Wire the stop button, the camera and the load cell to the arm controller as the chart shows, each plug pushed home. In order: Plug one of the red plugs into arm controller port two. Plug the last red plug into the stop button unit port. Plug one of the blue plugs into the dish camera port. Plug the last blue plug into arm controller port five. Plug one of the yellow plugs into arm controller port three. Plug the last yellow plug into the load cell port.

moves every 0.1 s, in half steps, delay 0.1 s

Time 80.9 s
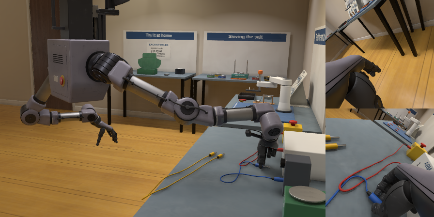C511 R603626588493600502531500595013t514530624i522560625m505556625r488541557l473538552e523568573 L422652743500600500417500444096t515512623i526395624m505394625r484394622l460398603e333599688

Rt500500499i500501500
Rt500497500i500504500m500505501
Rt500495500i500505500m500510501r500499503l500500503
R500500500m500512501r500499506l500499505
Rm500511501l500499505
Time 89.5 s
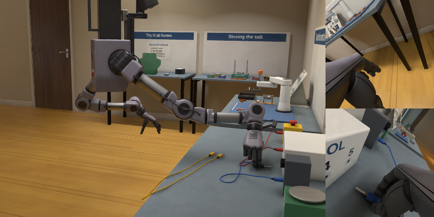C511 R600626588507600498467500406012t515531624i522560625m505556625r489540566l473538559e525579634 L486652802500600500403500477096t515512623i526395624m505394625r484394622l460398603e382599781

Rt502519494i499491497m500494497r500500497l500500497
Rt502520493i499491497m500492496r500500497
Ri499490497r500500497l500500498
R498498499r500500497l500500498
R486472489504506498500m500491496r500500497l500500498
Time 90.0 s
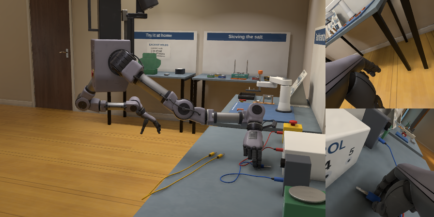C511 R600626588507600498467500406008t515534624i521559625m505556624r489540561l473538556e525579634 L486652802500600500403500477096t515512623i526395624m505394625r484394622l460398603e382599781

R470442476508510498500t502519493r500500497l500500498
R457440463512510496500
R450452456513506494500r500501497l500501498
R448466455512494493500
R457476463509486494500
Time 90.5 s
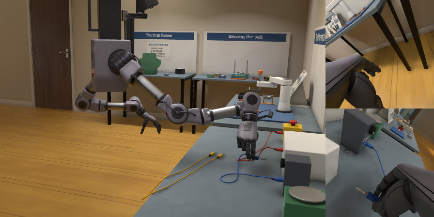C511 R589613579512599507463511408008t515534624i521558625m505555625r488541557l473539553e515584618 L485652802500600500403500477096t515512623i526395624m505394625r484394622l460398603e382599781

R474486478505488496500i499490496r500501499l500501498
hold
hold
hold
R498500499
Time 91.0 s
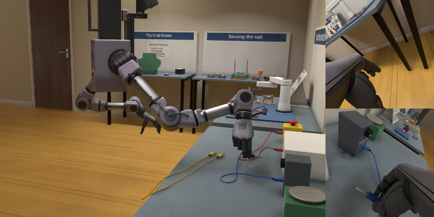C511 R586611577513599510468513406008t515534624i521558625m505555625r488542556l472540551e510584611 L486652802500600500403500477096t515512623i526395624m505394625r484394622l460398603e382599781

hold
B498498504
B493492516
B485483532
B478474548
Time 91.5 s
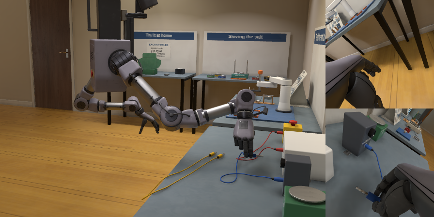C511 R590612581513599510473513405008t515534624i521558625m505555625r488542556l472540551e512584611 L479652801500600500404500472096t515512623i526395624m505394625r484394622l460398603e376599775

B474468559
B473465565
B474466562
B476471555
B482478542
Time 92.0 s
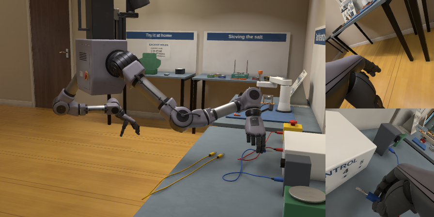C511 R605611597510599512495513401008t514534624i521558625m505555625r488542556l472540551e522584610 L447652787500600500413500451096t515512623i526395624m505394625r484394622l460398603e353599739

B490487525
hold
R504498505501500498500
hold
hold
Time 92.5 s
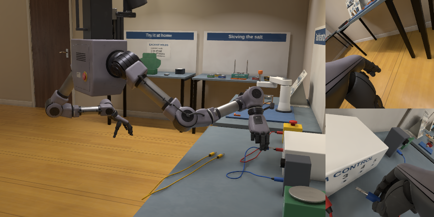C511 R608611601510599513499513401008t514534624i521558625m505555625r488542556l472540551e525584610 L442652784500600500415500448096t515512623i526395624m505394625r484394622l460398603e350599732

hold
hold
hold
hold
hold
hold
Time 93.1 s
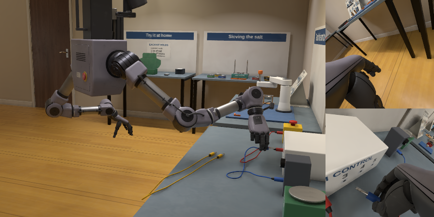C511 R608611601510599513499513401008t514534624i521558625m505555625r488542556l472540551e525584610 L442652784500600500415500448096t515512623i526395624m505394625r484394622l460398603e350599732

R486496477503496499500
R474492455506494499500
R470490447507496500500
R472490456509500501500
R476488460509506501500
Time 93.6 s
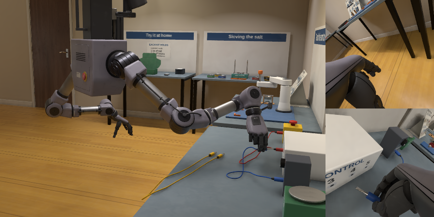C511 R602610592510598517502517401008t514534624i521558625m505555625r488542556l472540551e518581592 L442652784500600500415500448096t515512623i526395624m505394625r484394622l460398603e350599732

R476488456509510504500
R484494447510512506500
R492500445510512506500
R498500466505508503500
hold
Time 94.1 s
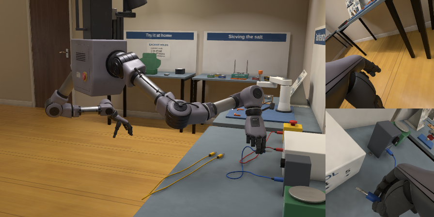C511 R598609580508597524492525403008t514534624i521558625m505555625r488542556l472540551e515570578 L442652784500600500415500448096t515512623i526395624m505394625r484394622l460398603e350599732

hold
hold
hold
R507514500504510500500
R515528503507520500500
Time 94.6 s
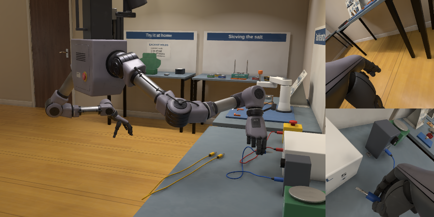C511 R598609580509597524491525404008t514534624i521558625m505555625r488542556l472540551e516571580 L442652784500600500415500448096t515512623i526395624m505394625r484394622l460398603e350599732

R520530506508526498500
R521528504508526498500
R524524499508526498500
R527518498507524497500
R524508499504514498500
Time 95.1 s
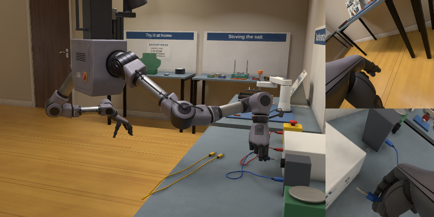C511 R604616580516594530469533411008t514534624i521558625m505555625r488542556l472540551e523575592 L442652784500600500415500448096t515512623i526395624m505394625r484394622l460398603e350599732

R518502497
R518500495
R516500494
hold
R503500499
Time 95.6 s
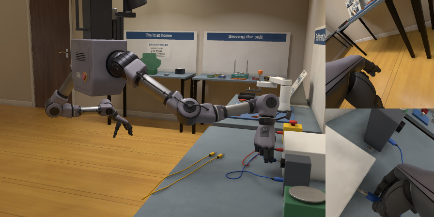C511 R609617579518594530466535413008t514534624i521558625m505555625r488542556l472540551e528573598 L442652784500600500415500448096t515512623i526395624m505394625r484394622l460398603e350599732

hold
hold
hold
R504498498
R508498498
R511498498
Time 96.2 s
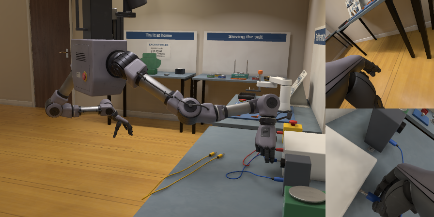C511 R610616579518594530466534413008t514534624i521558625m505555625r488542556l472540551e529573599 L442652784500600500415500448096t515512623i526395624m505394625r484394622l460398603e350599732

R512498496
R512496496499500497500
R515494495
R515494495
R516494498
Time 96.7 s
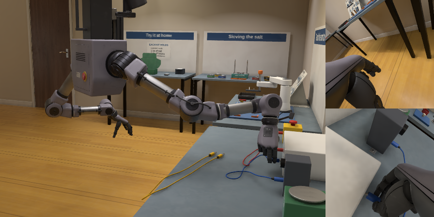C511 R612616578518594530466535413008t514534624i521558625m505555625r488542556l472540551e532570602 L442652784500600500415500448096t515512623i526395624m505394625r484394622l460398603e350599732

R518492495
R520492494
R523492494499500494500
R526492493
R524492492
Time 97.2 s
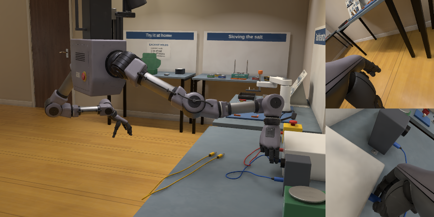C511 R614616578518594530466535413008t513534624i521558625m505556625r488542556l472540551e535567606 L441652784500600500415500448096t515512623i526395624m505394625r484394622l460398603e350599732

R522492492
hold
R518490495
hold
hold
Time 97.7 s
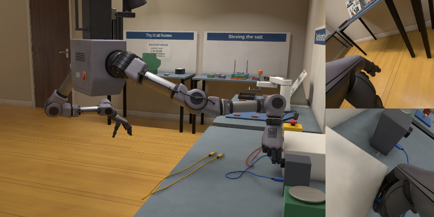C511 R616617577518594530466535413008t513534624i521558625m505556625r488542556l472540551e537564608 L441652784500600500415500448096t515512623i526395624m505394625r484394622l460398603e350599732

R509496497498500499500t502512496i500494498m500494497r500501500
R503500499500500500500t500502500i500499500m500499500r500501500
R500500500t500499500i500501500m500501500r500499500
R500500500r500499500
R500502500i500501500m500501500
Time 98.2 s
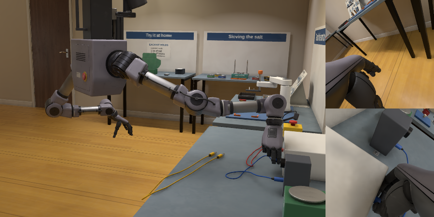C511 R615617577518594530465535413011t513532624i522559625m505556625r488542556l472540551e535566607 L442652784500600500415500448096t515512623i526395624m505394625r484394622l460398603e350599732

Rt500500499i500501500m500502500
R500500500t500497500i500504500m500505500
Rt501494500i501506500m500510500r500499504l500499503
Rt502495500r500499505l500499504
Rt502498500m500504500r500498506l500499505
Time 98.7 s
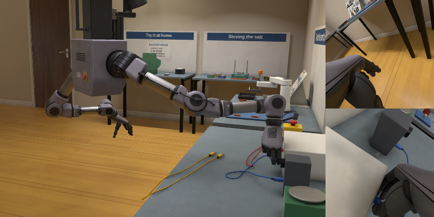C511 R615617577518594530466535413022t513528624i522564625m505564625r488541558l473539552e535567606 L442652784500600500415500448096t515512623i526395624m505394625r484394622l460398603e350599732

R500498500r500499506l500499505
R489484498l500499504
R478472500499498502500
R465468511496490507500
R458472525494480510500r500500501l500500501
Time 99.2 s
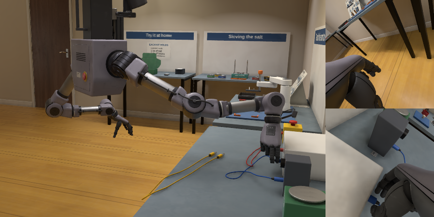C511 R612613577517594529466534412024t515527624i522566625m505566625r489540565l473538559e531570600 L442652784500600500415500448096t515512623i526395624m505394625r484394622l460398603e350599732

R461480532493468507500
R466490530493460500500
R465492532491458499500
R461494539489458498500
R457494548488456497500
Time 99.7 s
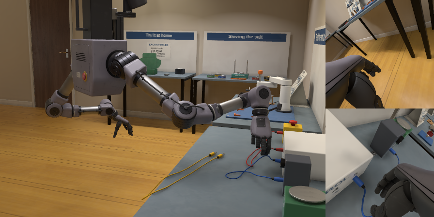C511 R601608586506597524496524403024t515527624i522566625m505566625r489540566l473538559e519576587 L442652784500600500415500448096t515512623i526395624m505394625r484394622l460398603e350599732

R449496557483454496500
R442498565482452495500
R437502571482450495500
R434502577484450495500
R431504582489450495500
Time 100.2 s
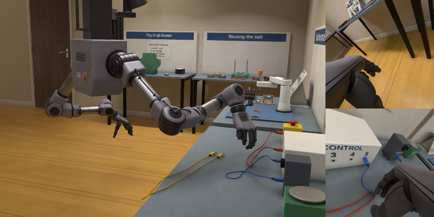C511 R586608602503600509539507408024t515527624i522566625m505566625r489540566l473538559e506582579 L442652784500600500415500448096t515512623i526395624m505394625r484394622l460398603e350599732

R431508582493448496500
R433512578497448498500
R440514571499448497500
R450514558499450497500
R471510534501468498500
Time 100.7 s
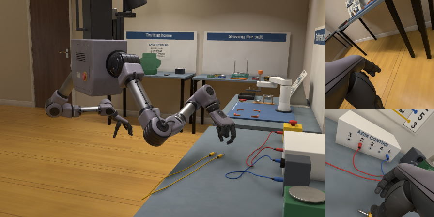C511 R569610622504600505577500436024t515527624i522566625m505566625r489540566l473538560e491593581 L442652784500600500415500448096t515512623i526395624m505394625r484394622l460398603e350599732

hold
hold
hold
hold
hold
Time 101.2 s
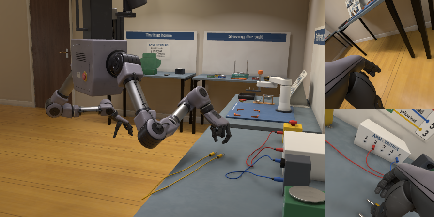C511 R567611625504600506583500444024t515527624i522566625m505566625r489540566l473538560e490593580 L442652784500600500415500448096t515512623i526395624m505394625r484394622l460398603e350599732

B497498495
B490494484
B484490474
B485490475
B492494488
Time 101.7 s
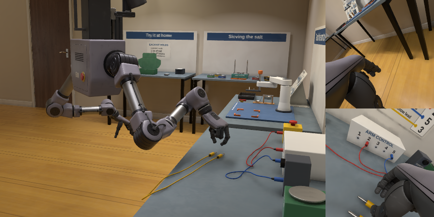C511 R561611612505600506579500439024t515527624i522566625m505566625r489540566l473538560e481593570 L445652778500600500412500452096t515512623i526395624m505394625r484394622l460398603e351599731

hold
hold
hold
hold
hold
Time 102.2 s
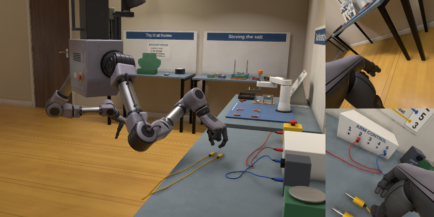C511 R560611609505600506579500439024t515527624i522566625m505566625r489540566l473538560e481593570 L446652777500600500412500453096t515512623i526395624m505394625r484394622l460398603e351599730

hold
hold
hold
R502502501
R509518508
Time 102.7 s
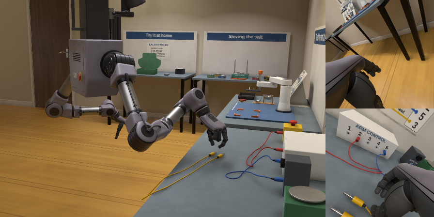C511 R560611609505600506579500439024t515527624i522566625m505566625r489540566l473538560e481593571 L446652776500600500412500453096t515512623i526395624m505394625r484394622l460398603e351599730

R517536518
R515550521
R509552515
R504546505
R501534498i500499500
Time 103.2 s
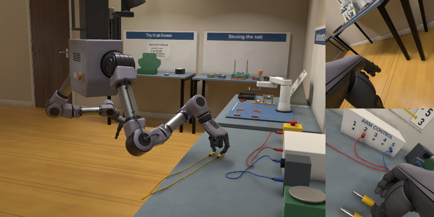C511 R564622613504600506579500439024t515527624i522566625m505566625r489540566l473538560e476605585 L446652777500600500412500453096t515512623i526395624m505394625r484394622l460398603e351599730

R501522498t500504500i500496500m500496500
R500512500
Ri500495500m500496500
Rt500503501i500495500m500496501
Ri500495500
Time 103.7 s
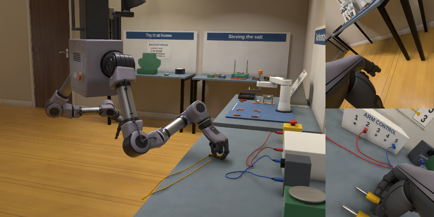C511 R564626613505600506579500439016t515531624i522561625m505562625r489540566l473538560e474605586 L446652776500600500412500453096t515512623i526395624m505394625r484394622l460398603e351599730

Rt500504500i500495500m500496500
Rt500500499i500500499m500495500
Ri500501499m500495500
Rm500496501
Ri500501500m500496500
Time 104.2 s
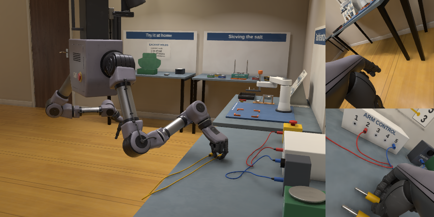C511 R564626613505600506579500439012t515531624i522559625m505556625r489540566l473538560e474605586 L446652776500600500412500453096t515512623i526395624m505394625r484394622l460398603e351599730

Rm500501500
Rt501508498i500498499m500498498r500500499l500500499
Rt501509498i500497499m500497498r500500498
R500500500t500502500i500499500m500498500r500500499
R501494498500500500500t500497500i500501500m500500501r500500501l500500501
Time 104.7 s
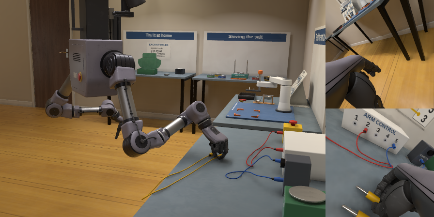C511 R564626613505600506579500439010t515533624i522559625m505555624r489540565l473538559e475605586 L446652776500600500412500453096t515512623i526395624m505394625r484394622l460398603e351599730

R501492498i500501500l500500501
R501490498t500497500i500502500m500501500
R501476498i500502500m500502500
R498458496t500495500i500505500m500508500
R488442485t500497500m500510500
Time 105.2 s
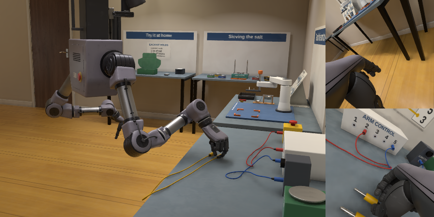C511 R564622612505600506579500439016t515529624i522562625m505557625r489540566l473538560e477603583 L446652776500600500412500453096t515512623i526395624m505394625r484394622l460398603e351599730

R479436477
R483458482t500501501
R493484493
hold
R501500503502500501500t500501500
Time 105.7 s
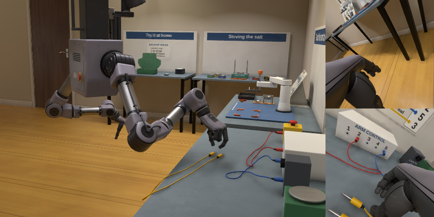C511 R561611609505600506579499439024t515527625i522565625m505566625r489540566l473538560e481593570 L446652776500600500412500453096t515512623i526395624m505394625r484394622l460398603e351599730

hold
R499500497
Ri500501501
R501504503
R510520511
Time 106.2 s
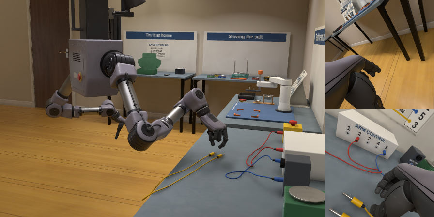C511 R561611609505600506579500439024t515527625i522566625m505566625r489540566l473538560e481592569 L446652776500600500412500453096t515512623i526395624m505394625r484394622l460398603e351599730

R515536521
R511548524500502500500
R508550517
R506546506
R503536499t500503500i500497500m500498500
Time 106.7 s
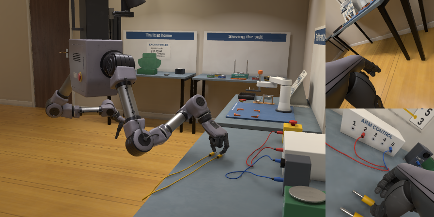C511 R563622614504600506578500438024t515527625i522566626m505566625r489540566l473538560e476605586 L446652777500600500412500453096t515512623i526395624m505394625r484394622l460398603e351599730

R498522499t500506500i499493500m500495500
R499512502m500495500
R500506500t500505500i499493500m500495500
R499504502500500500500t500505499i499493499m500496500
Rt500501499i500498499m500496500
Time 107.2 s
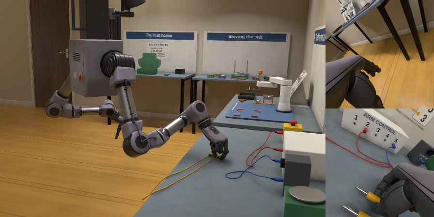C511 R564626613505600506578500438013t515532625i521559626m505560625r489540566l473538560e474606587 L446652776500600500412500453096t515512623i526395624m505394625r484394622l460398603e351599730

R497506501m500495500
hold
Rm500496501
Rt501508498i500496499m500499499r500500499l500500499
Rt501516496i499493498m500497498r500500497l500500497
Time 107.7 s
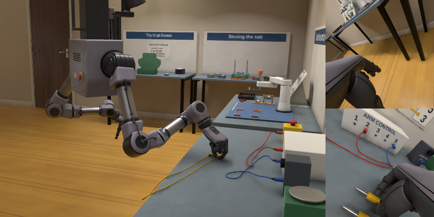C511 R564626613505600506579499438011t515531624i521559625m505555625r489540566l473538560e474606587 L446652776500600500412500453096t515512623i526395624m505394625r484394622l460398603e351599730

Rt502522493i499490497m500493496
R497504501t502519493i499489496r500500497l500500497
R500498496500504500500t502519493i499488496m500491496r500500497l500500498
R506470475502516501500l500500498
R516442453503532502500r500500497l500500498
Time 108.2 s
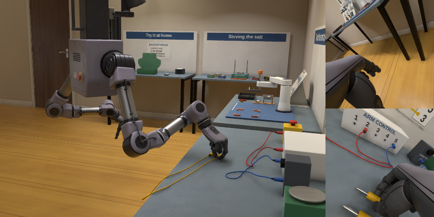C511 R564625612505600506577500436008t514534624i521558626m505556625r489540561l473538555e477604585 L446652777500600500412500453096t515512623i526395624m505394625r484394622l460398603e351599730

R528440435502544504500
R533452423502550504500t503520493r500501497l500501498
R530464420504546505500
R529472419504540505500
R519482448501524503500i499488496r500501499l500501498
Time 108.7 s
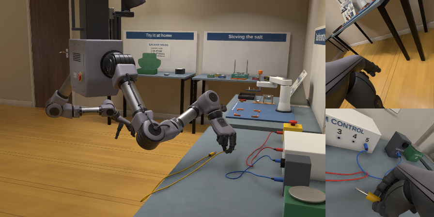C511 R571612594505600507545505411008t515534624i521558626m505556625r488541558l473538553e492584567 L446652777500600500412500453096t515512623i526395624m505394625r484394622l460398603e351599731

R508494484500508500500
hold
R496502502m500491496r500501499l500501500
hold
hold
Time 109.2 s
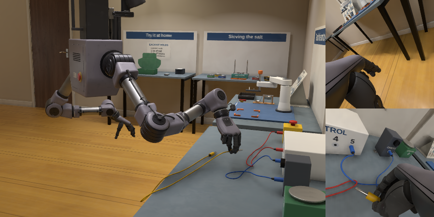C511 R573611589505600507539505408008t515534624i521558626m505556625r488542556l472540551e493582565 L446652777500600500412500453096t515512623i526395624m505394625r484394622l460398603e351599730

B500500501
B504503510
B511508526
B518514542
B521517550
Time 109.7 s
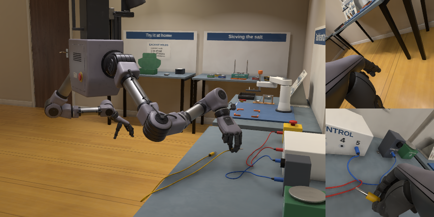C511 R578611600504600507544505410008t515534624i521558626m505556625r488542556l472540551e502582575 L442653780500600500414500449096t515512623i526395624m505394625r484394622l460398603e349599730

B519516548
B513510534
B506504515
hold
hold
